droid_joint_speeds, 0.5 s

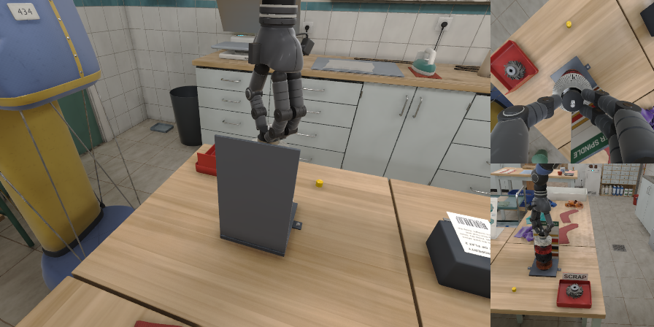R joints 124 23 -143 85 -55 34 -165, 899 -263 250, 0 -1 -100, 68 -73 0, 31, tips 0 -30 176, 15 25 178, -15 24 178. Torso joints 700. Camera 951 -726 460, -18 82 -54, 98 22 1

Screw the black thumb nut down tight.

[0.01, 0.00, 0.00, 0.01, 0.00, 0.00, 0.00, 0.93, 0.000, 0.078, -0.036, 0.000, -0.054, -0.025, 0.000, -0.052, -0.024, 0.000]
